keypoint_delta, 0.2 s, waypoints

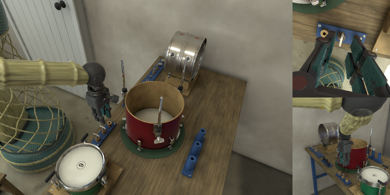R -177 657 546, 1 100 1, -51 1 -86, 28. Base. Camera 1556, 1 70 71, 100 -2 0

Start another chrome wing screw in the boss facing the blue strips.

R491512507496500499500499497 B500500500
